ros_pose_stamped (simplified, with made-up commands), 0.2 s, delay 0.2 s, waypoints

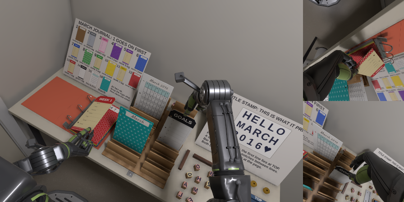R 549 -332 269, -12 9 -99, 99 0 -12, 16, tips 15 31 124, 23 62 125, 6 62 125, -10 40 66, -22 39 60. L 376 -18 80, 100 -3 -1, 2 22 97, 0, tips 18 -41 124, 24 -53 125, 6 -49 125, -10 -43 55, -22 -42 51. Base. Camera 62 -296 824, 62 13 -77, 42 -89 19
right_pose: {position: {x: 0.5486, y: -0.3318, z: 0.2694}, orientation: {x: -0.706, y: -0.704, z: 0.011, w: 0.076}}
right_gripper: {position: 0.0160}
right_thumb: {thumb_x: 0.0152, thumb_y: 0.0312, thumb_z: 0.1239}
right_index: {index_x: 0.0231, index_y: 0.0622, index_z: 0.1254}
right_middle: {middle_x: 0.0060, middle_y: 0.0623, middle_z: 0.1249}
right_ring: {ring_x: -0.0101, ring_y: 0.0399, ring_z: 0.0659}
right_little: {little_x: -0.0216, little_y: 0.0388, little_z: 0.0599}
left_pose: {position: {x: 0.3764, y: -0.0179, z: 0.0796}, orientation: {x: 0.452, y: 0.550, z: 0.429, w: 0.556}}
left_gripper: {position: 0.0000}
left_thumb: {thumb_x: 0.0177, thumb_y: -0.0409, thumb_z: 0.1236}
left_index: {index_x: 0.0239, index_y: -0.0529, index_z: 0.1247}
left_middle: {middle_x: 0.0056, middle_y: -0.0491, middle_z: 0.1248}
left_ring: {ring_x: -0.0099, ring_y: -0.0429, ring_z: 0.0554}
left_little: {little_x: -0.0219, little_y: -0.0421, little_z: 0.0508}
base: {forward: 0.0000, left: 0.0000, turn_left: 0.000}

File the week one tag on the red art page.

right_pose: {position: {x: 0.5489, y: -0.3323, z: 0.2675}, orientation: {x: -0.707, y: -0.704, z: 0.011, w: 0.076}}
right_thumb: {thumb_x: 0.0151, thumb_y: 0.0313, thumb_z: 0.1239}
right_index: {index_x: 0.0232, index_y: 0.0621, index_z: 0.1254}
right_ring: {ring_x: -0.0102, ring_y: 0.0408, ring_z: 0.0658}
right_little: {little_x: -0.0214, little_y: 0.0389, little_z: 0.0600}
left_pose: {position: {x: 0.3764, y: -0.0168, z: 0.0702}, orientation: {x: 0.451, y: 0.551, z: 0.428, w: 0.556}}
left_thumb: {thumb_x: 0.0145, thumb_y: -0.0723, thumb_z: 0.1054}
left_index: {index_x: 0.0199, index_y: -0.0379, index_z: 0.1177}
left_middle: {middle_x: 0.0042, middle_y: -0.0342, middle_z: 0.1152}
left_ring: {ring_x: -0.0100, ring_y: -0.0432, ring_z: 0.0552}
left_little: {little_x: -0.0215, little_y: -0.0421, little_z: 0.0509}
base: {forward: 0.0001, left: 0.0000, turn_left: 0.000}
